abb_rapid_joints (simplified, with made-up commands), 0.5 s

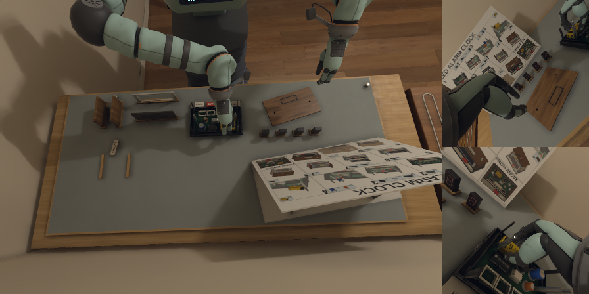R joints 123 32 -99 97 90 -81 126, 563 49 46, 0 3 -100, 100 -3 0, 20, tips 12 24 104, 17 56 105, 3 57 105. L joints 96 114 -71 135 101 -66 66, 467 324 134, 0 -1 -100, -100 9 0, 9, tips 13 -24 104, 13 -54 105, 5 -36 62. Torso joints 125. Base. Camera 813 46 682, -27 -3 -96, 5 100 -5
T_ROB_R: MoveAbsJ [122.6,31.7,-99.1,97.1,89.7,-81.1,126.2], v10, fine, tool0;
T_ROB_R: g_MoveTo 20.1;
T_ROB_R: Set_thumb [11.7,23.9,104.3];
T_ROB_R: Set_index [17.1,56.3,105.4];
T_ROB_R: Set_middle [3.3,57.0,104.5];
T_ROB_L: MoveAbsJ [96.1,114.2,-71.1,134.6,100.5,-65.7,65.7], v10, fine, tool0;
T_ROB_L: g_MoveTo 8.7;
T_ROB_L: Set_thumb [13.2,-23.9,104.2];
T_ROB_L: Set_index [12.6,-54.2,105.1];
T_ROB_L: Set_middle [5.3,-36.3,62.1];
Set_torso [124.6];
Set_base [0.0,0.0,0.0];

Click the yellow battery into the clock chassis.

T_ROB_R: MoveAbsJ [122.9,31.9,-99.0,97.3,90.0,-81.4,126.3], v10, fine, tool0;
T_ROB_R: g_MoveTo 5.2;
T_ROB_R: Set_thumb [15.0,50.5,93.5];
T_ROB_R: Set_index [17.0,39.1,99.7];
T_ROB_R: Set_middle [3.7,47.1,100.9];
T_ROB_L: MoveAbsJ [96.1,114.3,-71.1,134.7,100.5,-65.6,65.7], v10, fine, tool0;
T_ROB_L: g_MoveTo 8.9;
T_ROB_L: Set_thumb [13.0,-24.3,104.2];
T_ROB_L: Set_index [12.5,-53.9,105.1];
T_ROB_L: Set_middle [5.2,-36.4,62.3];
Set_base [0.1,0.0,0.0];
